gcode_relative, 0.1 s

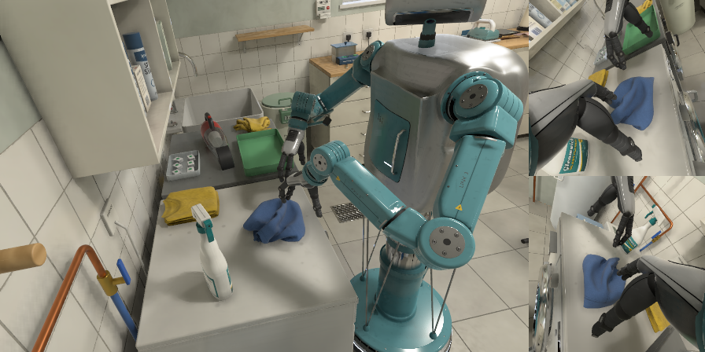R 391 -94 993, 0 0 -100, 70 72 0, 96, tips 15 -12 123, 21 106 124, 4 106 125. L 414 96 993, 0 0 -100, -58 81 0, 96, tips 15 12 123, 21 -106 124, 4 -106 125. Base. Camera 578 795 1555, -8 -84 -53, -98 16 -10

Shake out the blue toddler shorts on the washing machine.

T1 G91 G1 X0.6 Y0.4 Z-2.0
T1 M100 (thumb) 0.1 0.9 0.5
T1 M100 (index) 0.0 -1.0 0.5
T1 M100 (middle) 0.0 -1.0 0.0
T2 G91 G1 X0.3 Y-0.3 Z-2.4
T2 M100 (thumb) 0.0 -1.0 0.5
T2 M100 (index) 0.0 1.0 0.5
T2 M100 (middle) 0.0 1.0 0.0
